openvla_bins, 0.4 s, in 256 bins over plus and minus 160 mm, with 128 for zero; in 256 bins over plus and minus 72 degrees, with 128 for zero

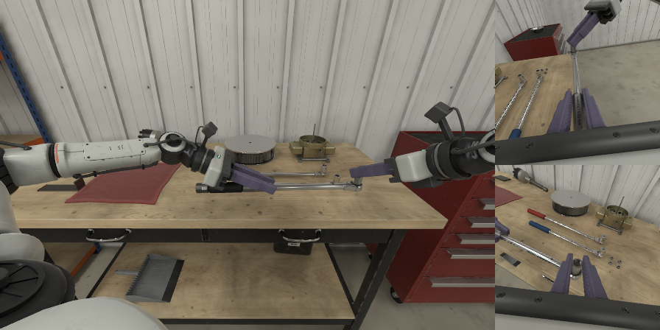R 288 17 518, -31 14 94, 93 -18 33, 20. L 59 53 528, 91 36 21, 3 45 -89, 21. Camera 420, 0 -89 -45

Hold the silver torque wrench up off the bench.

128 128 128 128 128 129 92 128 128 128 128 128 128 1
